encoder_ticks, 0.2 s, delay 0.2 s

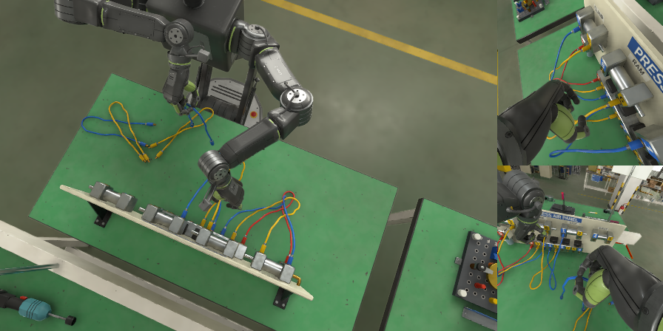R joints 135 2 -86 102 -89 84 -52, 356 150 1203, 11 41 -91, 96 -26 0, 0, tips 18 36 107, 19 51 109, 7 45 62, -10 43 55, -22 42 51. L joints 118 46 -108 81 -93 95 -49, 572 333 1086, 29 -34 -90, 5 -93 37, 15, tips 17 -26 106, 17 -68 107, 6 -44 74, -10 -40 66, -22 -39 60. Torso joints 400. Base. Camera 653 462 2110, -22 -9 -97, -39 92 0
3585,2069,1064,3210,1035,2999,1458,0,18,36,107,19,51,109,7,45,62,-10,43,55,-22,42,51,3385,2577,824,2965,992,3123,1490,15,17,-26,106,17,-68,107,6,-44,74,-10,-40,66,-22,-39,60,400,0,0,2048

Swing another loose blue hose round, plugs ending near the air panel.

3513,2157,1045,3163,992,2935,1266,0,21,58,93,24,31,91,7,45,62,-10,43,56,-22,42,51,3386,2579,824,2968,992,3124,1491,15,17,-26,106,17,-68,108,6,-44,73,-10,-40,66,-21,-39,60,400,0,0,2048
